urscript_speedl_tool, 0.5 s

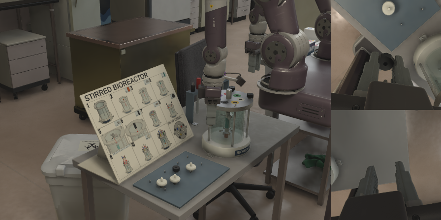R 382 549 1718, 0 100 0, 65 0 76, 30. L 151 573 1246, -1 100 0, 9 0 100, 23. Base. Camera 782, 0 40 92, 100 0 0

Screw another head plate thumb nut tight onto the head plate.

speedl(in_tool([0.000, 0.001, 0.000, 0.00, 0.00, 0.00]), a=5) # right
rq_move(173) # right
speedl(in_tool([-0.084, 0.108, -0.071, -0.01, -0.01, -1.88]), a=5) # left
rq_move(255) # left
set_base([0.000, 0.000, 0.000])
